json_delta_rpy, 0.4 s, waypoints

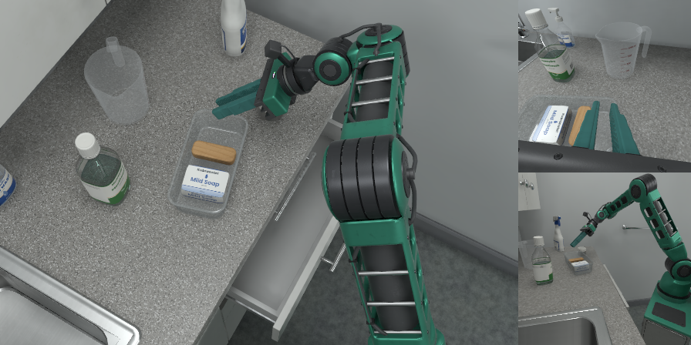R 864 136 1022, 25 75 -62, 86 -46 -21, 19. Camera 220 240 2054, 42 -12 -90, -27 -96 0

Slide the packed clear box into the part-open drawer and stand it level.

{"arm": {"position": {"x": 25.1, "y": -19.1, "z": 1.7}, "rotation": {"roll": 3.0, "pitch": 3.8, "yaw": -1.7}}}
